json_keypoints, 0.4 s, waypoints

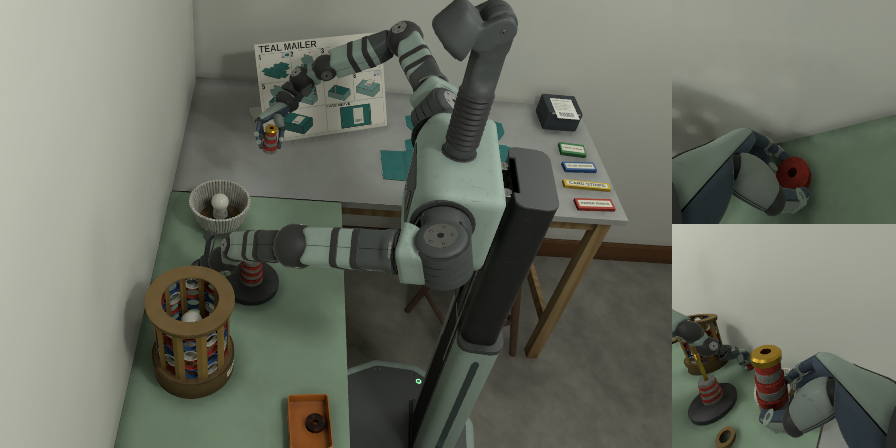R 466 -333 232, -19 74 -64, 97 26 1, 21, tips 12 16 105, 13 61 105, 5 37 53, -8 36 47. L 640 -1 15, 23 -38 -90, -86 -50 0, 26, tips 13 -13 104, 13 -66 105, 5 -37 62, -8 -34 56. Base. Camera 288 1067 1368, -1 -71 -70, -99 -9 11
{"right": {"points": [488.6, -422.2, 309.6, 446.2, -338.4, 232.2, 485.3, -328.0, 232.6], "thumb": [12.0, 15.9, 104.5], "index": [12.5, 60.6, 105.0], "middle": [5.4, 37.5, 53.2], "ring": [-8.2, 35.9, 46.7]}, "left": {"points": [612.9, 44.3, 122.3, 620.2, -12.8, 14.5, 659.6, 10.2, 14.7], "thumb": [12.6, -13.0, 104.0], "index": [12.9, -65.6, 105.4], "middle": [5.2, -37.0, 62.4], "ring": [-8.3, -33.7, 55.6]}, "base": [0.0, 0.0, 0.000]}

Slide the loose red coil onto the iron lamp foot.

{"right": {"points": [488.6, -422.0, 310.0, 453.5, -336.5, 232.5, 478.0, -329.9, 232.7], "thumb": [13.6, 29.9, 102.1], "index": [14.2, 47.6, 102.0], "middle": [5.4, 37.6, 53.2], "ring": [-8.2, 35.9, 46.6]}, "left": {"points": [612.7, 45.0, 139.3, 627.1, -7.9, 31.6, 652.3, 6.8, 31.7], "thumb": [13.8, -26.2, 102.2], "index": [14.1, -52.9, 103.4], "middle": [5.2, -37.0, 57.2], "ring": [-8.3, -33.7, 51.6]}}
